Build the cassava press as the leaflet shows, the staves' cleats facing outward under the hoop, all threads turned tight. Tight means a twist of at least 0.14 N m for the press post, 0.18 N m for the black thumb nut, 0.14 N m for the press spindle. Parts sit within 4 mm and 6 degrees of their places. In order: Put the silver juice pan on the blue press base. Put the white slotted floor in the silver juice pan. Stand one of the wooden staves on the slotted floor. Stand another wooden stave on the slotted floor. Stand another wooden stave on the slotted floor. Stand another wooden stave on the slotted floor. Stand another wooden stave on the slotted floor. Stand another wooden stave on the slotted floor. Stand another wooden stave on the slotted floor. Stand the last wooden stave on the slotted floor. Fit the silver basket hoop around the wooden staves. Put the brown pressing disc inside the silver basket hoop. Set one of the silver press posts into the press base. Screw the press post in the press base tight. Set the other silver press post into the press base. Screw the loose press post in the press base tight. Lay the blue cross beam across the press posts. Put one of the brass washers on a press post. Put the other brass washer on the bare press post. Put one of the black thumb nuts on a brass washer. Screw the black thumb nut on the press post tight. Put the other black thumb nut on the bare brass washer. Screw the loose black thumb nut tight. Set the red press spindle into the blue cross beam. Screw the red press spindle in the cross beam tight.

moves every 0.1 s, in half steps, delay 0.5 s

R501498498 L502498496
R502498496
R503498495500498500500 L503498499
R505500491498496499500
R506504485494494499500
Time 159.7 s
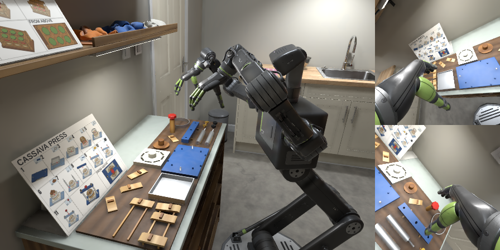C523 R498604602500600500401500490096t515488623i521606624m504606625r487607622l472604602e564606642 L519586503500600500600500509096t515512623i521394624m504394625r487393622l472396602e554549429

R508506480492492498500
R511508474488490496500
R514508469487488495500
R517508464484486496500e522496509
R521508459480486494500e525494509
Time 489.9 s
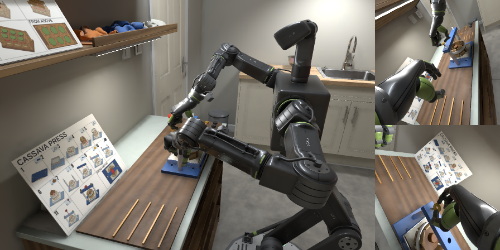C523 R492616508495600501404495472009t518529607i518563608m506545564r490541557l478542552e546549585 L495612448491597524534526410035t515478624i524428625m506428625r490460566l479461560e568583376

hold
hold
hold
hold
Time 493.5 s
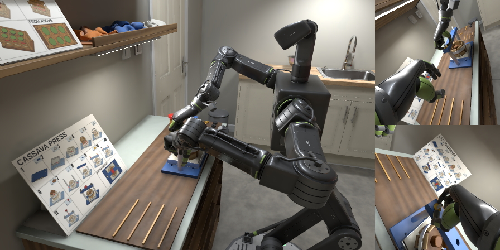C523 R492623508487599500405487473009t517530606i518563608m506545564r490542557l478542552e544553586 L495612448491597524534526410035t515478624i524428625m506428625r490460566l479461560e568583376

R508450520t500496500i499505499m500500506l501498503
R514448541m500500506r500500502l500499502e531470536
R522456570498500499500i500503500m500500505r501497504l501498503e543474561
R526468593499500497500t501500500e554484578
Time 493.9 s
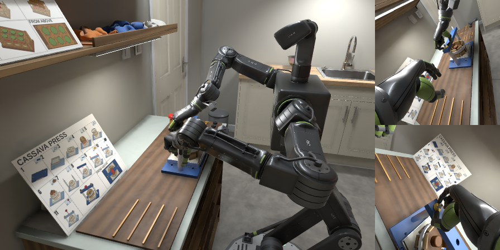C523 R492623508487599500405488473014t516527606i518566609m506545564r490542557l478542552e544553586 L495612448491597524534526410035t515478624i524428625m506428625r490460566l479461560e568583376

R526472604m500500502r500499504l501499503e562492584
R528476605500498496500r500501503e569498584
R529476603r500500502e573502577
R529482603500500496500r500500501l500501501
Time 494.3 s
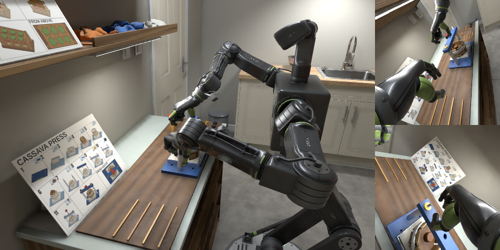C523 R494613514487599500405487473022t516521607i517573608m506544571r490542560l478540555e549548590 L495612448491597524534526410035t515478624i524428625m506428625r490460566l479461560e568583376

R529488603
R530494606
R529496608500500496500e583528557
R529498608e583528548
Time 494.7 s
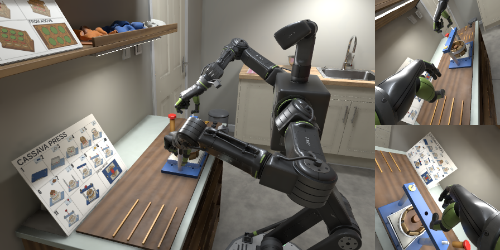C523 R499608536489599499405489472022t517522606i517573608m506544574r490540565l479538558e562546608 L495612448491597524534526410035t515478624i524428625m506428625r490460566l479461560e568583376

R528498605e582534541
R528498605501500498500e579540535
R530500606500500496500e574540527
R529498608
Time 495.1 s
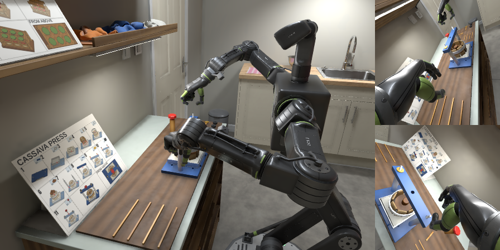C523 R506606562491600499404492472022t517522606i517573608m506544574r490540566l479539559e584552627 L495612448491597524534526410035t515478624i524428625m506428625r490460566l479461560e568583376

R528498605502500496500
R528500605502500496500
R529504603
R529512603502500496500
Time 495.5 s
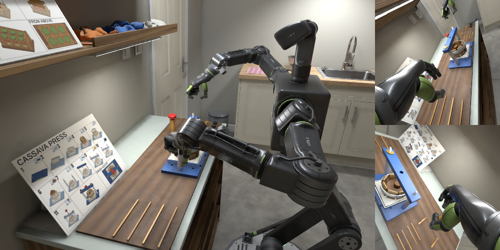C523 R511606581493600499404493472022t517522606i517573608m506544574r490540566l479539559e597558634 L495612448491597524534526410035t515478624i524428625m506428625r490460566l479461560e568583376

R526526597
R524542592499500497500
R523560585499500497500
R521570576501500498500
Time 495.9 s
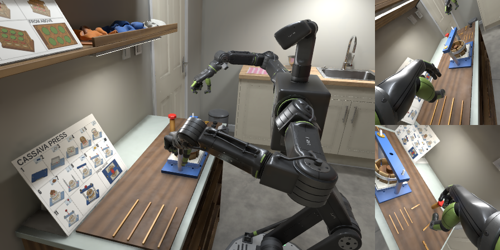C523 R517606604495600499404495472022t517522606i517573608m506544574r490540566l479539559e611566637 L495612448491597524534526410035t515478624i524428625m506428625r490460566l479461560e568583376

R516580567
R515586558501500498500
R513590552
R512594549503500499500e491504500
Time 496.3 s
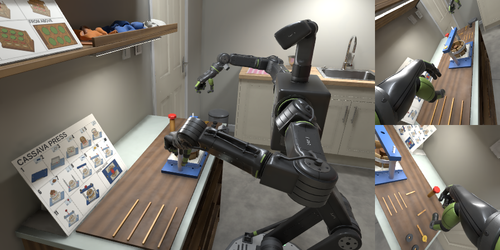C523 R522613625497600498404497472022t517522606i517573608m506544574r490540566l479539559e620573638 L495612448491597524534526410035t515478624i524428625m506428625r490460566l479461560e568583376

R513594548503500499500
R512590545
R510568532501502498500
R506540519
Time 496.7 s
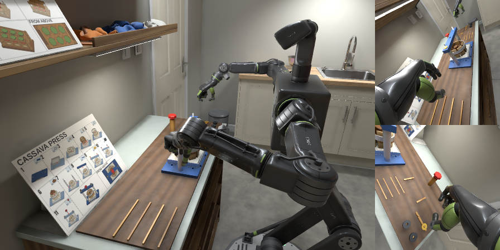C523 R526631639499600498404499471022t517522606i517573608m506544574r490540566l479539559e623577638 L495612448491597524534526410035t515478624i524428625m506428625r490460566l479461560e568583376

R504518509
R503508504
R502502501
R502500501
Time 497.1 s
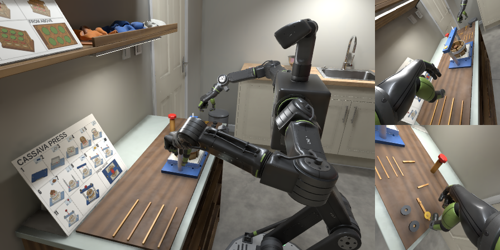C523 R528651648500600499404500471022t517522606i517573608m506544574r490540566l479539559e619578638 L495612448491597524534526410035t515478624i524428625m506428625r490460566l479461560e568582376

hold
hold
hold
hold
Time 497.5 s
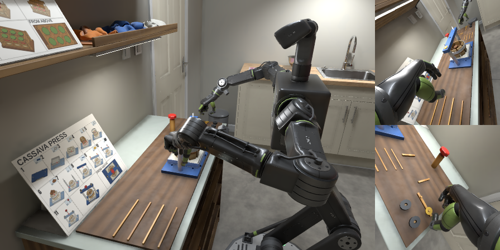C523 R529656650500600499404500472022t517522606i517573608m506544574r490540566l479539559e617579639 L495612448491597524534526410035t515478624i524428625m506428625r490460566l479461560e568582376

hold
hold
hold
R501498498
R499498497
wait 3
R503520499
R503540499503500499500
R500546500
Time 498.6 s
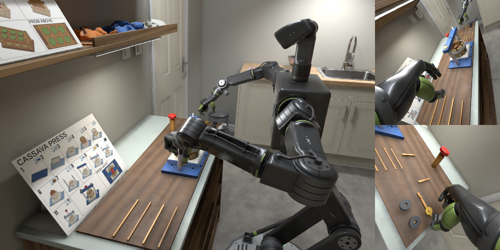C523 R528656650500600499404500472022t517522606i517573608m506544574r490540566l479539559e617580639 L495612448491597524534526410035t515478624i524428625m506428625r490460566l479461560e568582376

R498540499
R500534500
R503526499t500505500i500495500
R503516499
R500508500i500495500
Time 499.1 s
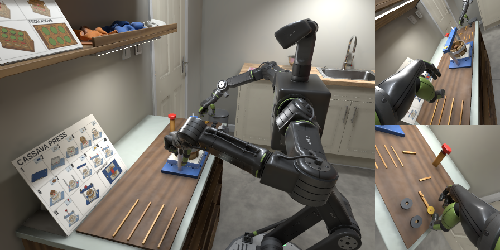C523 R529662650501600500404501472022t517522606i517573608m506544574r490540566l479539559e614581639 L495612448491597524534526410035t515478624i524428625m506428625r490460566l479461560e568582376

Ri501495500
Ri501495500
Rt501501500i501495500
Rt500503500i500495500
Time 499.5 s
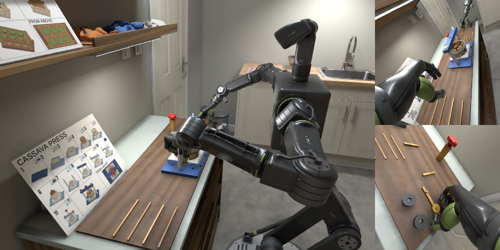C523 R528668650501600500404501472020t517522607i517572608m506544574r490540566l479539559e612583638 L495612448491597524534526410035t515478624i524428625m506428625r490460566l479461560e568582376

R503498499t500500499i500499500
Rt500502499i500498498m500500499r500500499
R503498499t500503498i501496497m500500497r500500497l500500497
hold
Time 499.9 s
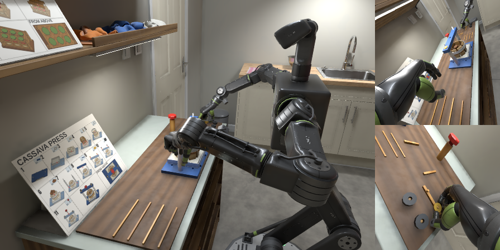C523 R528670650501600500404501472013t517527607i518565608m506544574r490540566l479539559e611583638 L495612448491597524534526410035t515478624i524428625m506428625r490460566l479461560e568582376

Rt500503499m500500497r500500497
Rm500500497r500500497l501501498
R501494498i500496499m500500497l501501498
R501482494m500500497r500500497l501501498
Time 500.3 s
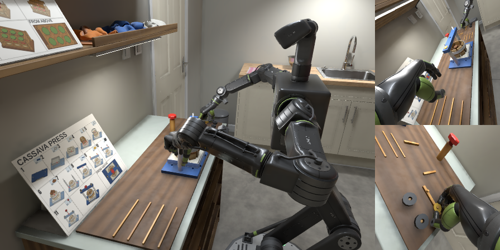C523 R528670650501600500404501472012t517527606i518563608m506544574r490540566l479539559e611583638 L495612448491597524534526410035t515478624i524428625m506428625r490460566l479461560e568582376

R497466485m500500497r500501498l500500498
R488452453
R482446423t500503498i501495499m500501498r499501498l500501498
R480444408
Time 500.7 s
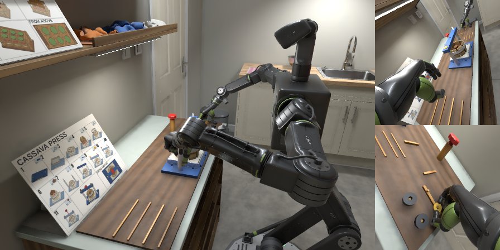C523 R528670650501600500404501472010t517529607i518563607m506544570r490540562l479539556e611583638 L495612448491597524534526410035t515478624i524428625m506428625r490460566l479461560e568582376

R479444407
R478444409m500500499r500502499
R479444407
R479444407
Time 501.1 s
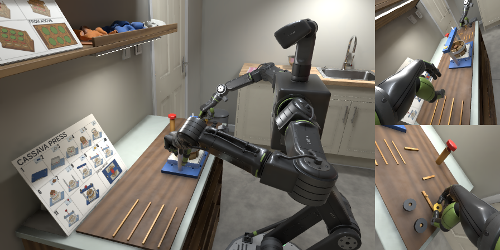C523 R527664646501600500404501472009t517529607i518562607m506544566r491541559l479540553e614581639 L495612448491597524534526410035t515478624i524428625m506428625r490460566l479461560e568582376

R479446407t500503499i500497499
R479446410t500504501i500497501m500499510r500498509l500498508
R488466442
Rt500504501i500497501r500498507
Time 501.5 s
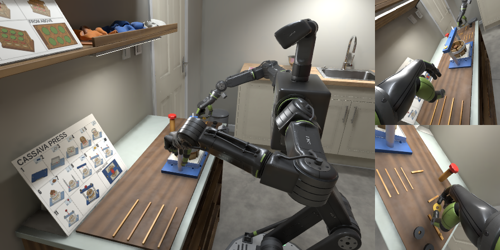C523 R522652627501600501404501472009t517529607i518562608m506545565r490541557l479541552e616578639 L495612448491597524534526410035t515478624i524428625m506428625r490460566l479461560e568582376

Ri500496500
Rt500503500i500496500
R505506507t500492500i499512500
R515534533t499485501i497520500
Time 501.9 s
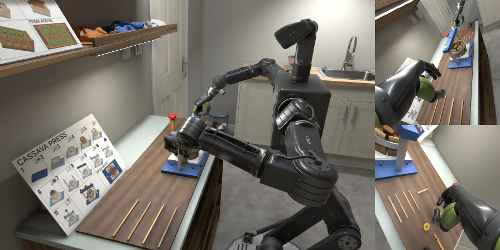C523 R518641607501600501404501472002t517533605i519556606m506544566r490542559l479541553e610575638 L495612448491597524534526410035t515478624i524428625m506428625r490460566l479461560e568582376

R525560556i498517500
R528570567t500491501i499509500
R526564561t500496500
R520544544499500502500t500498499
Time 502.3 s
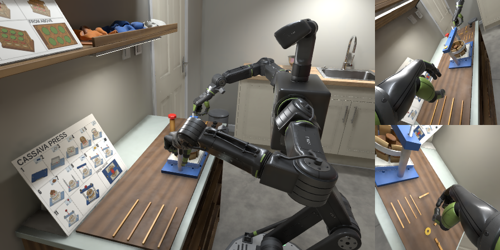C523 R517639605501600501404501472000t517537606i519553608m506543574r490540566l478539560e609575638 L495612448491597524534526410035t515478624i524428625m506428625r490460566l479461560e568582376

R511526526
R505510512500500500500
R504504505
R504502502
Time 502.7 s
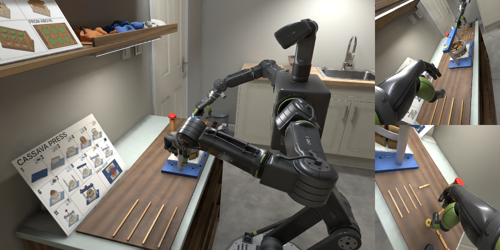C523 R521650614501600501404501472019t517523607i517571608m506543574r490540566l478539560e613578639 L495612448491597524534526410035t515478624i524428625m506428625r490460566l479461560e568582376

R502500501
hold
R502498501
hold
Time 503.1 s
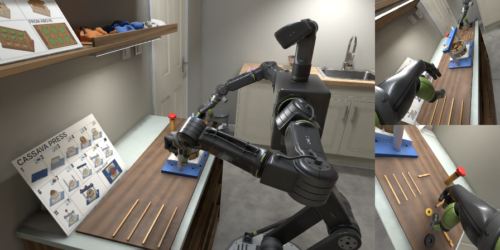C523 R524657621501600500404500472022t517521606i517572608m506543574r490540566l478539560e615580639 L495612448491597524534526410035t515478624i524428625m506428625r490460566l479461560e568582376

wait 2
R502520501
R502540501
R502548501
R500542500501502498500
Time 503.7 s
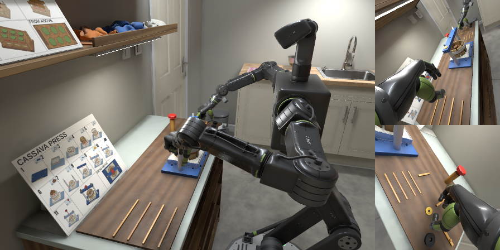C523 R524658622501600500404501472022t517521606i517572608m506543574r490540566l478539560e615580639 L495612448491597524534526410035t515478624i524428625m506428625r490460566l479461560e568582376

R502534501
R502526501502500501500t500505500i500495500
R502516501e491500500
R502508501i501495500e491496500
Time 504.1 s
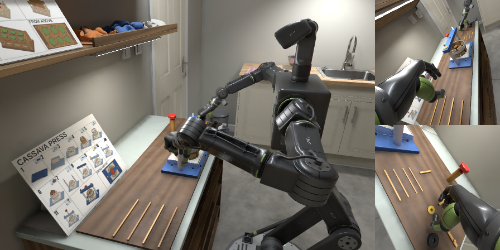C523 R524663622501600500404501472022t517521606i517572608m506543574r490540566l478539560e614581639 L495612448491597524534526410035t515478624i524428625m506428625r490460566l479461560e568582376

R500502500i501495500
Rt501502500i501495500
Ri501495500
Rt500503500i500495500
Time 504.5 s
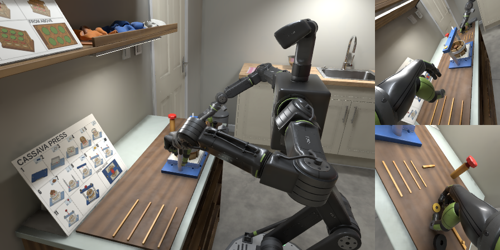C523 R524671622501600501404501473018t517523606i517570608m506543574r490540566l478539560e610582638 L495612448491597524534526410035t515478624i524428625m506428625r490460566l479461560e568582376

Rt500500499i500499499
Rt500503499i500497499m500500497r500501498l501500498
Rr500500497
Rt500504499i500496499m500500497l501500497
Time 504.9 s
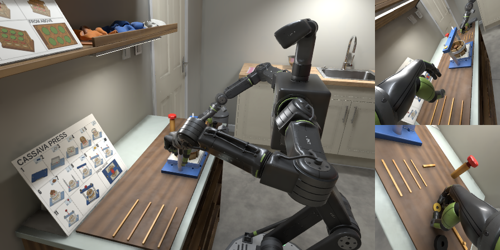C523 R524671622501600501404501473012t517527606i518564608m506543574r490540566l478539560e609582638 L495612448491597524534526410035t515478624i524428625m506428625r490460566l479461560e568582376

Rt500503499m500500497r500500497
Rm500500497r500500497l500500497
R502496501m500500497r500500497
R503478499
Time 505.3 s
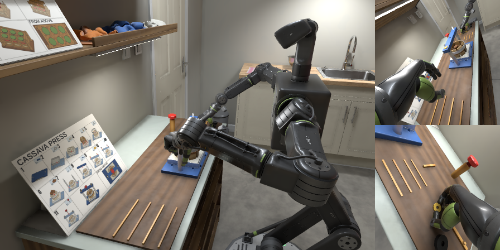C523 R524671622501600501404501473011t517527606i518563607m506544573r490541565l479539559e609582638 L495612448491597524534526410035t515478624i524428625m506428625r490460566l479461560e568582376

R501454498i501495498m500500497r500501498l500501498
R501428498t500503498i501495498m500500497r500501498
R502414496t500502499i501496499m500501498
R498412487498502499500m500501500r499501500
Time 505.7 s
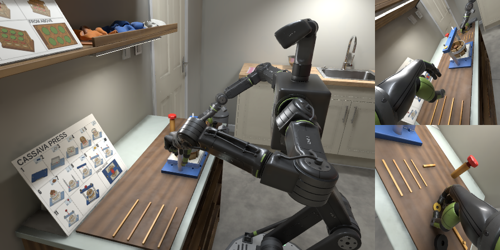C523 R524671622501600501404501473011t517528607i518564608m506544569r490540561l479539556e609582638 L495612448491597524534526410035t515478624i524428625m506428625r490460566l479461560e568582376

R495418475498506499500m500500501
R490424459500510500500t500501499l500500501
R485432442500514500500m500500501r500500501
R479440424500518500500m500500501
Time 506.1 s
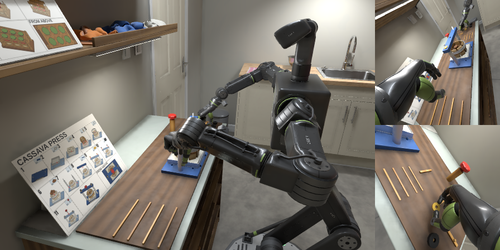C523 R524660622501600501404501473010t517529607i518563608m506544566r490541559l479540553e613580639 L495612448491597524534526410035t515478624i524428625m506428625r490460566l479461560e568582376

R475444410500520500500e449476498
R473448405498522499500t500502499e435468495
R473450402497522501500i501495498e424464489
R474452403500522500500t500503498m500500499r500501499l501500499
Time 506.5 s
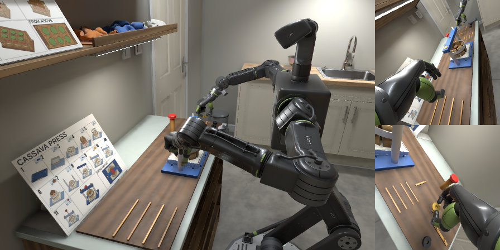C523 R522644616501600501402501478010t517529607i518563608m506544566r490541559l478540554e617578639 L495612448491597524534526410035t515478624i524428625m506428625r490460566l479461560e568582376

R474448403500524500500m500500498r500501498
R476448404498524499500l500501498
R476448404497524501500
R474448403499524502500i500495497e400446441
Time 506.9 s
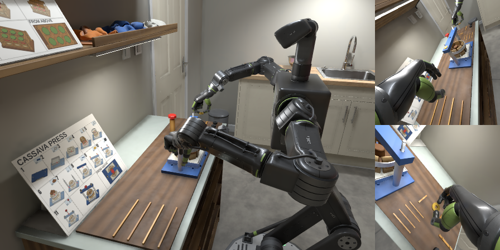C523 R516631594501600501400501495010t517529607i518563608m506544567r490541560l478540554e604571637 L495612448491597524534526410035t515478624i524428625m506428625r490460566l479461560e568583376

R476454408500522500500
R485474438500514500500
R493496469500508500500
R499506493
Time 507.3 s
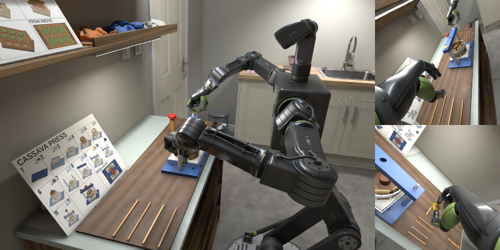C523 R511621576501600501401501511010t517529607i518563609m506544565r490542558l478541553e588565633 L495612448491597524534526410035t515478624i524428625m506428625r490460566l479461560e568583376

R502508501t500501498i501496498
Rm500500501r500500501l501499501
R503502499t500501499m500500502r500500502l501499502
hold
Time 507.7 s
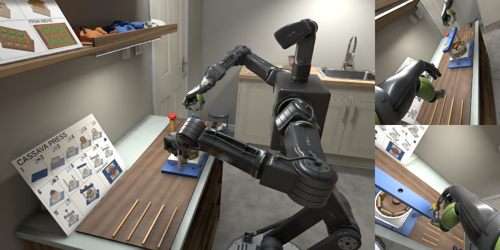C523 R506614560501600501403500524010t517529607i518563608m506544565r490542558l478541552e570556621 L494612447491597524534526410035t515478624i524428625m506428625r490460566l479461560e568582376

R502500501
hold
hold
hold
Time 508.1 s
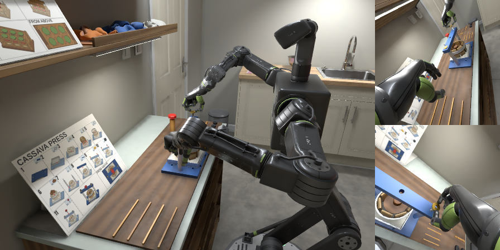C523 R506616559500600501403500525010t517529606i518563608m506544566r490542558l478541553e568556620 L495612448491597524534526410035t515478624i524428625m506428625r490460566l479461560e569583376

R504498502
hold
hold
hold
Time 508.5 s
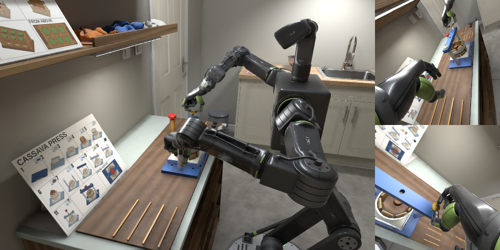C523 R506616559500600501403500525010t517529607i518563608m506544567r490542560l479540554e568557620 L495612448491597524534526410035t515478624i524428625m506428625r490460566l479461560e569583376

hold
R503498504
R504498505
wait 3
R503498504498500499500
R503498506
R505498507498500499500
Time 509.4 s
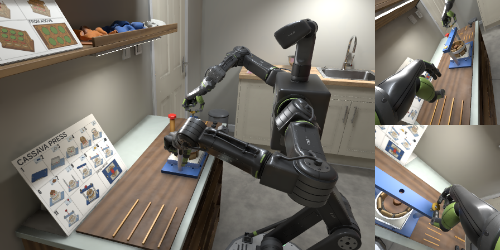C523 R506616559500600501403500525010t517529607i518563608m506544567r490542560l479540554e568557620 L495612448491597524534526410035t515478624i524428625m506428625r490460566l479461560e569583376

hold
hold
hold
hold
hold
